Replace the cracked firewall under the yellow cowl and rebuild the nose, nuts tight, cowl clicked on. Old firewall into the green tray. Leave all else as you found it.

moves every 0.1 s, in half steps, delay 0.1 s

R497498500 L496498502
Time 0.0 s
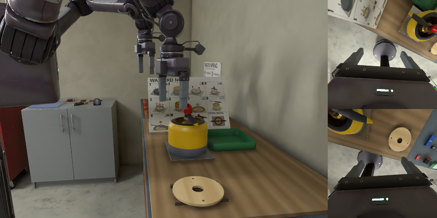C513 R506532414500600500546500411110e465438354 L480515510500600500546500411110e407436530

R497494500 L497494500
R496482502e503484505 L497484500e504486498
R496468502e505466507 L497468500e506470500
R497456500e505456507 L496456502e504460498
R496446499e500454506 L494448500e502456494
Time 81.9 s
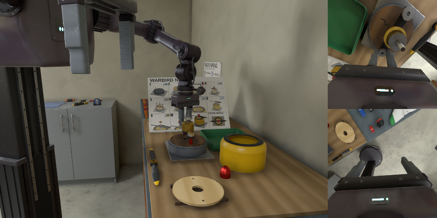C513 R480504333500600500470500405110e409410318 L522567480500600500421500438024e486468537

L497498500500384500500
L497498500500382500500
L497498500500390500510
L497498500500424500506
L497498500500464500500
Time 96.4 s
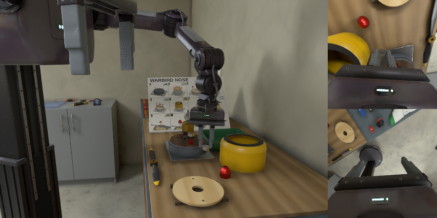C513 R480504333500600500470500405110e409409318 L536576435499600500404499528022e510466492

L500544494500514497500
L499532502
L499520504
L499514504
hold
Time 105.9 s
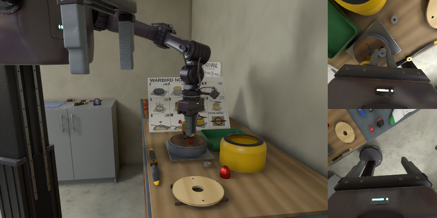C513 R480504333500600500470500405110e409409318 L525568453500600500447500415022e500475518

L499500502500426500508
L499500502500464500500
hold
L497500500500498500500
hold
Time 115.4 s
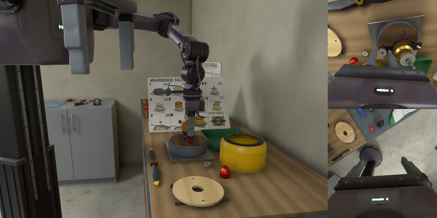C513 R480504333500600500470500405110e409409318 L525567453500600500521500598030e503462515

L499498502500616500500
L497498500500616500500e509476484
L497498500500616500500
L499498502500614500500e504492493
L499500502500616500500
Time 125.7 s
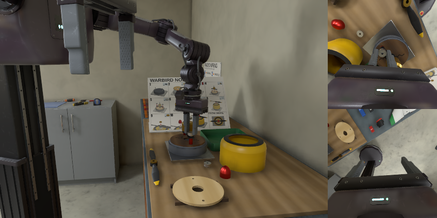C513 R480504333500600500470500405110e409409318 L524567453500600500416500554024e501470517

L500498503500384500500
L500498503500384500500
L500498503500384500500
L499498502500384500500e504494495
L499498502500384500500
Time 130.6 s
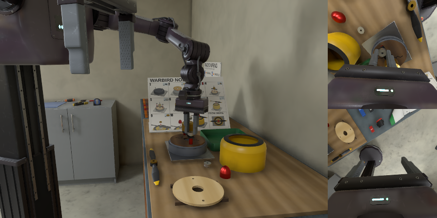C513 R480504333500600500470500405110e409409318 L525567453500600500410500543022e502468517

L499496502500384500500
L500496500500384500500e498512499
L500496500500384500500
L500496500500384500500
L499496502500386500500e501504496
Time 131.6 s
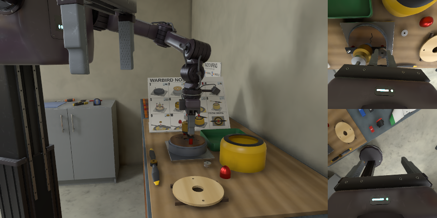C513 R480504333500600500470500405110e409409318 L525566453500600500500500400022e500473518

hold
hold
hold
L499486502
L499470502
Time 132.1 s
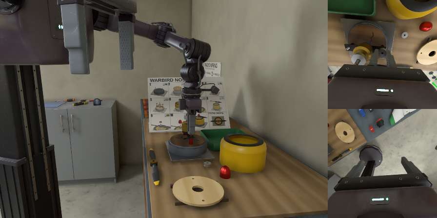C513 R480504333500600500470500405110e409409318 L525566453500600500509500400022e500474518

L499450502e507464501
L497432503e510442501
L499416507e507432501
Re509494502 L498412517502504501500e499426510
L502436549502512501500e481448537
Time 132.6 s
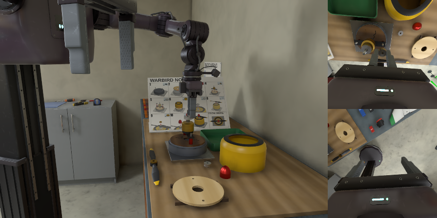C513 R480503333500600500470500405110e409409318 L525548454500600500509500400022e500462520

L503470582500520500500e461480554
L505498597500524500500
L507518596500524500500
L506544585500520500500
L506564572500518500500
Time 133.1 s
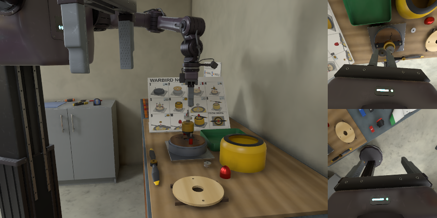C513 R480503333500600500470500405110e409409318 L526544474500600500491500400022e490456535

L505574565500516500500
L503576564501516498500
L502576565501516498500
L503574564500514500500e492510506
L503572561500514500500e496510502
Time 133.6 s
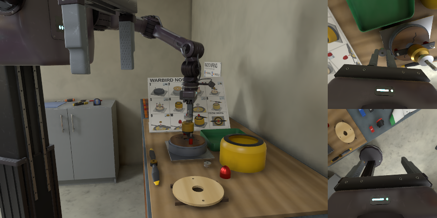C513 R480504333500600500470500405110e409409319 L528566494499600500474500403022e483462541

L504570554500514497500e504514495
L500564537500510497500
L500554518
L498540509500502500500
L497528500
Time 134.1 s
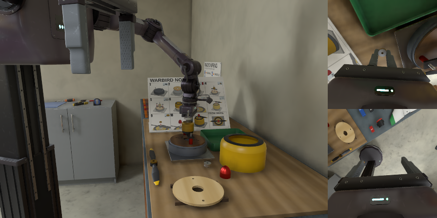C513 R480504333500600500470500405110e410409318 L529584505500600500466500406022e483465540

L497518497
L497512500
L497506500
hold
hold
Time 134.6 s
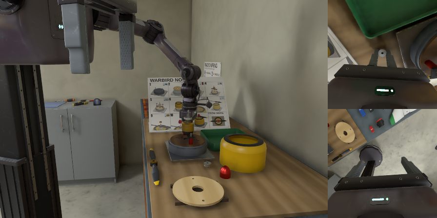C513 R480504333500600500470500405110e410409318 L529588505500600500465500406022e485467538

hold
L497500500500500500515
hold
hold
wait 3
L497492497
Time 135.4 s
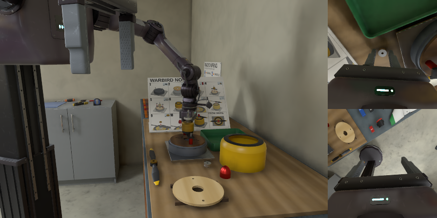C513 R480504333500600500470500405110e410409318 L529588505500600500465500406037e485468538

L497478497
L497458492500508500500
L494438479500518500500
L492426464500530500508
L490420444500544500500
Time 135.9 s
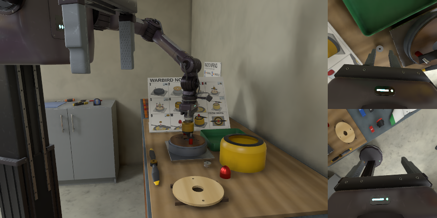C513 R480504333500600500470500405110e409409318 L529578502500600499457500410037e483465541

L488418434502552501514
L488418431502556501500e522476484
L487420430500556500519e527472481
L487420433500556500500
L487420433500556500506
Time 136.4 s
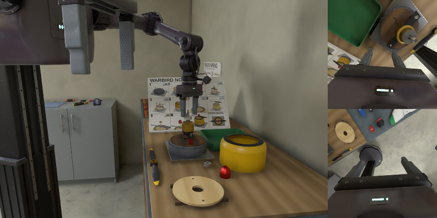C513 R480504333500600500470500405110e410409318 L526556484500600500419500442056e485458539

L487420433500556500500
L487434439500552500504e532462464
L489458445502544501500e534458458
L493486462502530501500e526474467
L496514483500514500500e514496483
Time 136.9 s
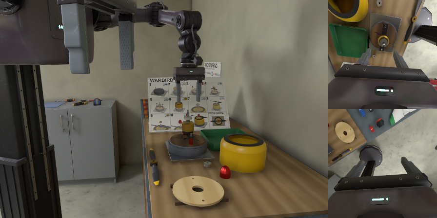C513 R480504333500600500470500405110e410409318 L523540467500600500401500486066e492449531

L496526499
L497522503
L497514503
hold
hold
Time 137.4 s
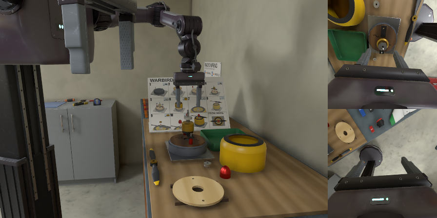C513 R480504333500600500470500405110e409409318 L523545467500600500401500489066e494450529

hold
hold
L497510500499500502500
L497524500
L497540500
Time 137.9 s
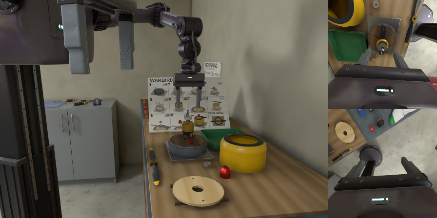C513 R480504333500600500470500405110e409409318 L523546466500600500401500489066e494450529

L498554499
L499560502
L499558502
L497546500e510516485
L497534500e512510486
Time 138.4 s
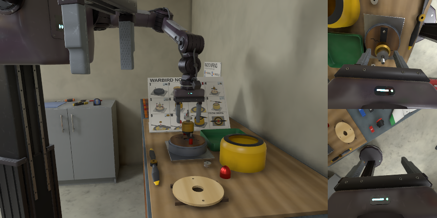C513 R480504333500600500470500405110e409409318 L523561466499600500401499489066e497456526

L497522500e508506491
L496514502
L499506502
hold
L497500500
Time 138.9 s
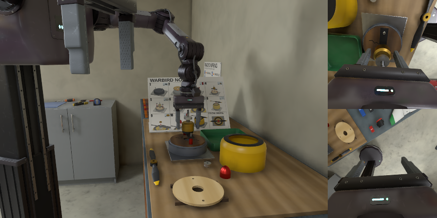C513 R480504333500600500470500405110e409409318 L523566466500600500401500489066e498458524

L497500500500500500464
hold
hold
hold
hold
hold
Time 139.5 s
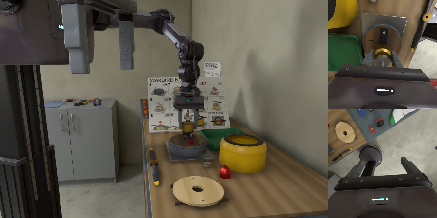C513 R480504333500600500470500405110e409409318 L523567466499600500401499489047e498458524

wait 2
L497484500
L497466500
L499442502
L495430509500504500500
L487454539500522500500
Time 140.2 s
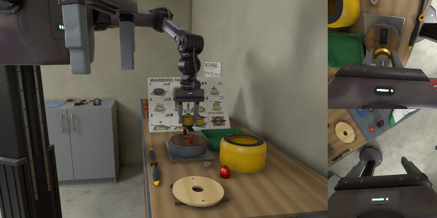C513 R480504333500600500470500405110e409409318 L523558467500600500401500489047e497456526

L478494574500540500500
L475528590500546500500
L475546590500548500500
L475556590500548500500
Re506500500 L478556587498546499500e446526541
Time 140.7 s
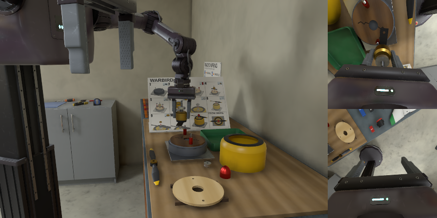C513 R480504333500600500470500405110e409409318 L518562487499600500404499528047e484456540

L476556582500546500500e450524533
L476554577501544498500
L483554559501534498500
L488552538500522500500
L494542516
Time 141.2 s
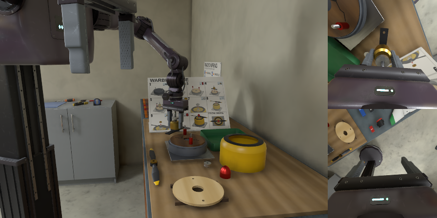C513 R480503333500600500470500405110e409409318 L512578507499600500420500561047e472461548

L497532503
L497520497
L497512497
L496504499
hold
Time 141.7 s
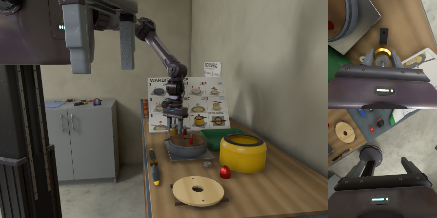C513 R480504333500600500470500405110e410409318 L512586508499600500422500563047e475463546

L497500500500500500500
hold
L497502500500500500519
hold
hold
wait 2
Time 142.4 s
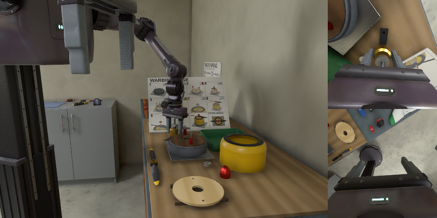C513 R480504333500600500470500405110e410409318 L512586508499600500422500563060e475463546

hold
L498494499
L498484499
L498472499
L498454499
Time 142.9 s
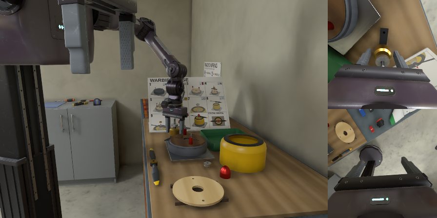C513 R480504333500600500470500405110e410409318 L512585508499600500422500563066e475463546

L500436494500496500490
L504426477500482500500
L511426457500466500478
L518438436500450500500
L524454420502438501468
